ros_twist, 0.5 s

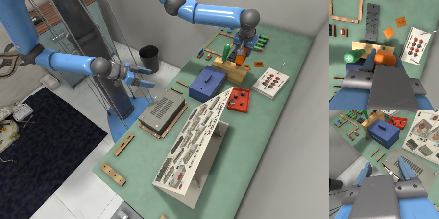R 346 -16 189, 52 63 -57, 77 -63 0, 76. L 630 386 179, 1 38 -93, 100 -1 0, 46. Base. Camera 785 -396 780, -39 39 -83, 80 59 -9

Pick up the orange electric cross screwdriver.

right_twist: {linear: {x: 0.001, y: 0.000, z: 0.002}, angular: {x: 0.00, y: 0.00, z: 0.00}}
right_gripper: {position: 0.076}
left_twist: {linear: {x: 0.000, y: 0.000, z: 0.022}, angular: {x: 0.00, y: 0.00, z: 0.00}}
left_gripper: {position: 0.037}
cmd_vel: {linear: {x: 0.000, y: 0.000}, angular: {z: 0.000}}
